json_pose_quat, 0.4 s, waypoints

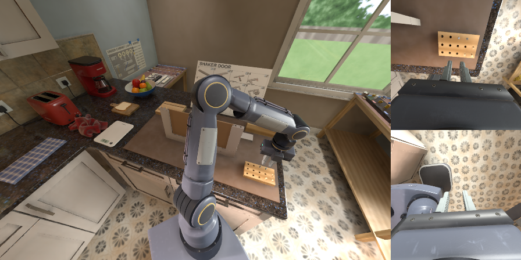R 201 -331 1125, -1 0 -100, 0 -100 0, 32. L 435 223 1070, 0 0 -100, 70 -71 0, 18. Base. Head 65 45. Camera 5 74 1594, 30 64 -70, 91 -42 0
{"right": {"position": [0.201, -0.331, 1.125], "rotation": [0.002, -1.000, 0.000, 0.004], "gripper": 0.032}, "left": {"position": [0.435, 0.223, 1.070], "rotation": [0.002, 0.925, 0.379, 0.000], "gripper": 0.018}, "base": [0.000, 0.000, 0.000], "head": [1.138, 0.781]}

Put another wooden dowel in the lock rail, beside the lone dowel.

{"right": {"position": [0.202, -0.331, 1.125]}, "left": {"position": [0.456, 0.189, 0.988], "rotation": [0.002, 0.925, 0.379, -0.001]}, "base": [0.000, 0.000, 0.001], "head": [1.136, 0.781]}
